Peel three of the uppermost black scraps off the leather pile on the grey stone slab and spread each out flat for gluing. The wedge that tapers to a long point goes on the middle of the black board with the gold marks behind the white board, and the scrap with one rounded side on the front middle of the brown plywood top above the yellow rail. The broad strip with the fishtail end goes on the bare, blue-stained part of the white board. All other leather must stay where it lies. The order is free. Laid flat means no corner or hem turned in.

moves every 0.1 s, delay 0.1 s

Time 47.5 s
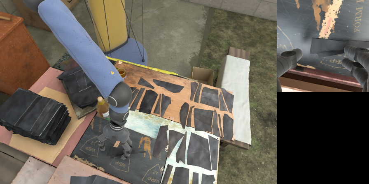C558 R474724308485594468597508478085t500446677i515554678m485553678e420590405

R490504504i500499500
R488503505
R488503505i500494500
R488503505i500492500
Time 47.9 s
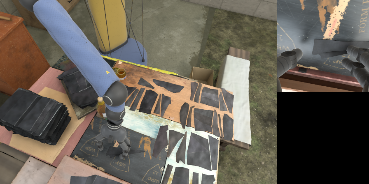C558 R471724309487594468597506478088t500446677i515559677m485553678e415590405

R489501505t500496500i500495501m500504500
R491495504i500495501
R495488502i500495501
R499481501
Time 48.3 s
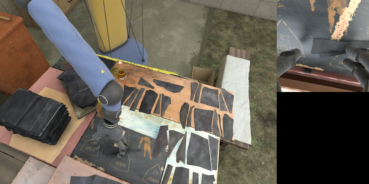C558 R468723309486594468597507478091t500442677i515555678m485556678e412589405

R501476502i500501500
R500477502i500503500
R500481501
R500490502
